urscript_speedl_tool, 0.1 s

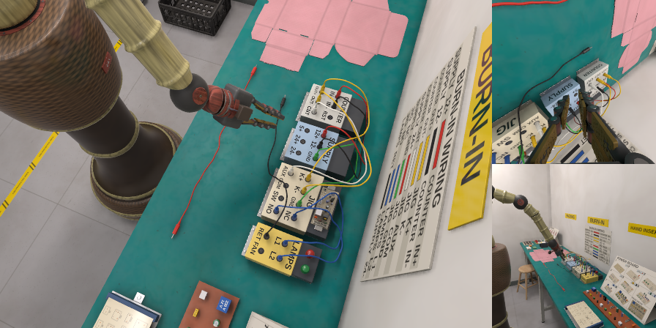R 37 765 454, 66 73 19, 44 -57 70, 19. Base. Camera 895, -4 92 39, 100 5 0

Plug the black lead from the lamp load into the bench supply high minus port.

speedl(in_tool([0.051, 0.139, 0.075, 0.26, 0.62, -1.62]), a=5)
rq_move(218)
set_base([0.000, 0.000, 0.00])
